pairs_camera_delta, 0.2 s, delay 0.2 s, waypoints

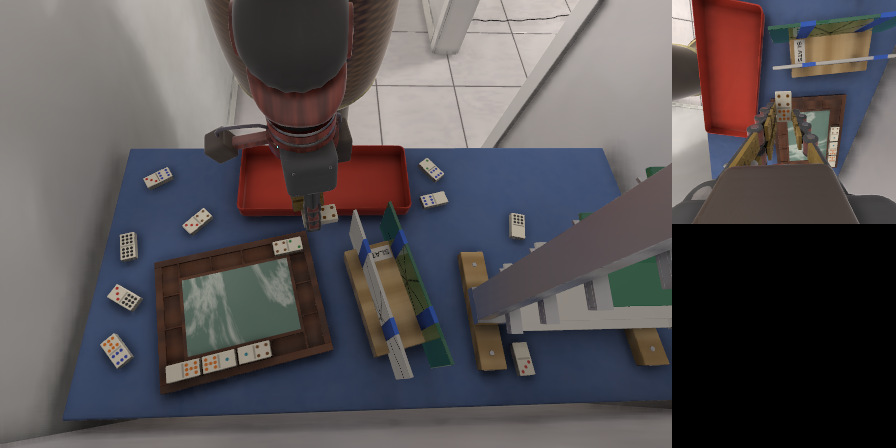R -36 -19 499, -2 42 91, 22 89 -40, 24. Base. Camera 1374, 4 -41 -91

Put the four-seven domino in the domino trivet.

position x=-97 y=+32 z=+40 rotation rx=-0.3 ry=+0.3 rz=+2.3 grip=-10 | base forward=+0 left=-1 turn_left=+0.0
